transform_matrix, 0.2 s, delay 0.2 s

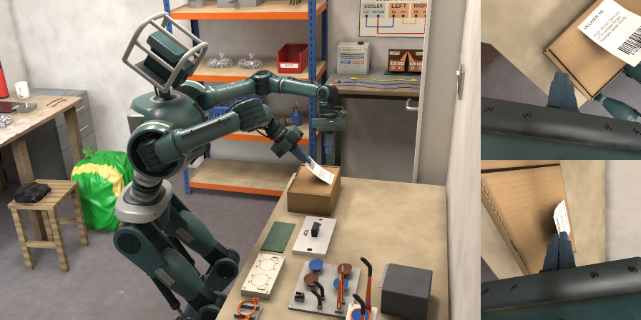R 492 45 145, 70 -10 -71, 70 -12 71, 0. L 567 162 129, 2 -34 -94, -90 -41 13, 0. Base. Camera 542 -1665 940, -15 90 -42, 99 14 -6
right matrix: 0.156 0.696 0.701 0.492 0.988 -0.116 -0.104 0.045 0.009 0.709 -0.705 0.145; gripper: 0.000
left matrix: 0.425 -0.905 0.023 0.567 -0.847 -0.407 -0.342 0.162 0.319 0.126 -0.939 0.129; gripper: 0.000
base: 0.000 0.000 0.000

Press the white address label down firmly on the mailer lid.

right matrix: 0.156 0.697 0.700 0.479 0.988 -0.116 -0.105 0.046 0.008 0.708 -0.706 0.111
left matrix: 0.425 -0.905 0.023 0.564 -0.847 -0.407 -0.342 0.113 0.319 0.126 -0.939 0.125; gripper: 0.004
